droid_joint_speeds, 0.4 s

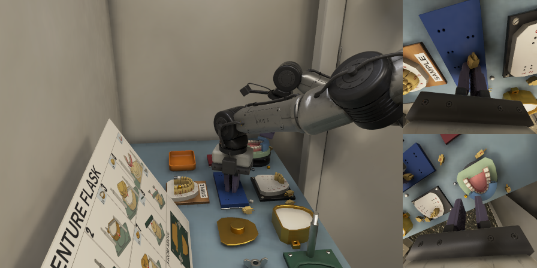R joints 10 -11 5 99 -10 -93 -7, 497 -198 111, 26 0 -97, 0 -100 0, 21. L joints 50 -8 -68 30 47 -69 -56, 573 -14 29, 0 0 -100, -100 8 0, 7. Torso joints 458. Base. Camera 474 751 501, 21 -90 -39, -97 -22 -1

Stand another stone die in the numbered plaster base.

[0.00, 0.00, 0.00, 0.00, 0.00, 0.00, 0.00, 0.78, 0.00, 0.04, 0.00, 0.10, -0.01, -0.05, 0.04, 1.00, 0.000, 0.000, 0.000, 0.000]
